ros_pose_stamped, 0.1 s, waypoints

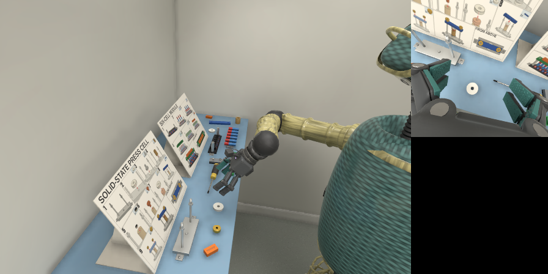R 531 175 138, 54 34 -77, 55 -84 2, 112. Base. Camera 84 816 737, 56 -68 -47, -76 -64 3
pose: {position: {x: 0.5306, y: 0.1753, z: 0.1384}, orientation: {x: -0.901, y: -0.271, z: -0.327, w: 0.088}}
gripper: {position: 0.1119}
base: {forward: 0.0000, left: 0.0000, turn_left: 0.000}

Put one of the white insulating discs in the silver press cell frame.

pose: {position: {x: 0.5285, y: 0.1712, z: 0.1313}, orientation: {x: -0.903, y: -0.270, z: -0.322, w: 0.091}}
base: {forward: -0.0001, left: 0.0000, turn_left: 0.000}
